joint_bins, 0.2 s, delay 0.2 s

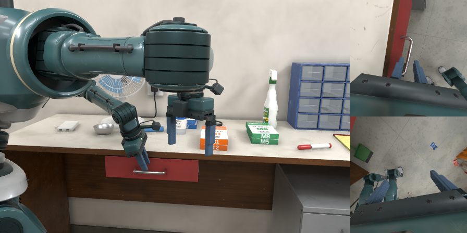R joints 79 92 -82 133 -91 88 -139, 298 -357 238, 0 0 -100, 0 -100 0, 110. L joints 68 6 -103 95 43 -79 43, 412 -56 72, 38 -3 -92, -77 -56 -30, 26. Torso joints 374. Base. Camera -247 -827 469, 71 67 -22, 69 -72 1

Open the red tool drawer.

128 128 128 128 128 128 128 255 126 126 124 118 127 136 126 60 127 128 128 128
